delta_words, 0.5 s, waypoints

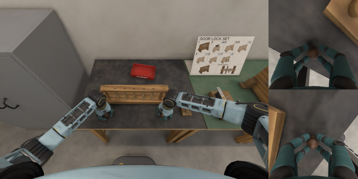R 186 700 283, 0 100 -1, 43 -1 -90, 16, tips 19 -16 131, 19 16 131, -19 15 131, -19 -17 130. L -184 700 285, 0 100 0, 81 0 59, 27, tips 19 22 132, 19 -21 132, -19 -20 132, -19 20 132. Base. Head 0 55. Camera 731, 0 82 57, 100 0 0

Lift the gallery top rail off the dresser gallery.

R left 7 up 51 away 4 open 20t499490500i500510501m500511500r500491501 L right 5 up 61 away 4 open 27t500513500i500485500m500485500r500515500 B500500500 E501499
